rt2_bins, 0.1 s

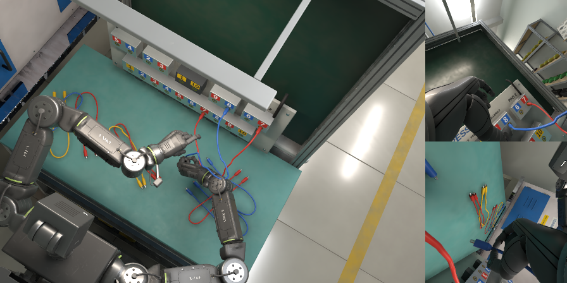R 552 -122 155, 72 57 -40, -66 73 -15, 0, tips 14 30 91, 16 44 92, 5 38 52, -8 36 47, -18 35 43. L 514 -146 396, 63 -37 -68, -61 30 -73, 42, tips 13 -3 99, 13 -77 100, 5 -37 62, -8 -34 55, -18 -33 49. Base. Camera 18 -312 1710, 38 8 -92, 49 -86 13

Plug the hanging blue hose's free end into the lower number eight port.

0 127 128 128 121 119 133 255 128 128 128 128 128 128 128 128 128 128 128 128 128 128 128 120 139 130 129 132 126 123 128 128 128 128 128 128 128 128 128 128 128 128 128 128 128 128 128 128
